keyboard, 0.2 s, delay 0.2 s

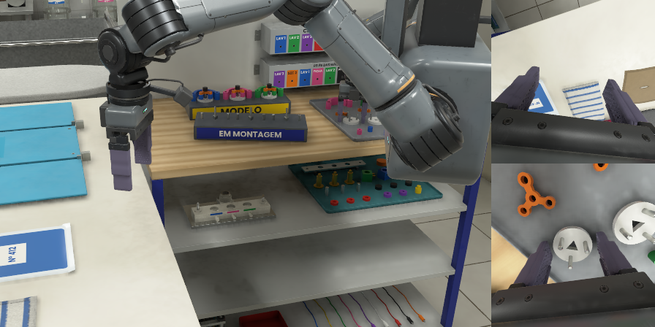R 368 752 2001, 0 100 0, 99 0 -14, 66. L -180 464 972, 0 100 0, -17 0 -99, 94. Base. Camera 770, 1 42 91, 100 -2 0

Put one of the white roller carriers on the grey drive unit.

R> x17
